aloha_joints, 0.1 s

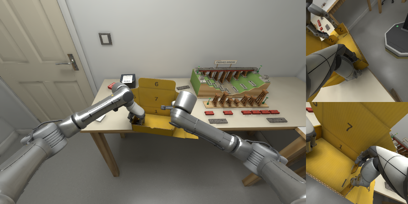R joints 38 33 -47 115 21 -95 68, 623 -129 929, -4 4 -100, 99 -11 -4, 50, tips 13 17 134, 25 85 135, 6 82 134, -11 86 131. L joints 51 31 -48 90 75 -83 -45, 631 93 875, 4 23 -97, 18 95 24, 8, tips 16 -37 133, 26 -61 133, 6 -62 132, -11 -61 130. Torso joints 773. Base. Camera 138 -2 1480, 75 -2 -66, -2 -100 0
[0.889, 0.540, -0.839, 1.571, 1.307, -1.456, -0.781, 0.08, 0.016, -0.037, 0.133, 0.026, -0.061, 0.133, 0.006, -0.062, 0.132, -0.011, -0.061, 0.130, 0.663, 0.572, -0.818, 2.004, 0.358, -1.659, 1.194, 0.49, 0.013, 0.017, 0.134, 0.025, 0.085, 0.135, 0.006, 0.082, 0.134, -0.011, 0.086, 0.131, 0.773, 0.000, 0.000, 0.000]

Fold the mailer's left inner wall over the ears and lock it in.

[0.877, 0.546, -0.814, 1.570, 1.337, -1.445, -0.803, 0.08, 0.016, -0.037, 0.133, 0.025, -0.062, 0.133, 0.006, -0.064, 0.132, -0.011, -0.064, 0.130, 0.673, 0.562, -0.797, 1.984, 0.419, -1.689, 1.192, 0.59, 0.013, 0.015, 0.134, 0.025, 0.087, 0.135, 0.006, 0.097, 0.137, -0.011, 0.087, 0.131, 0.773, 0.000, 0.000, 0.000]
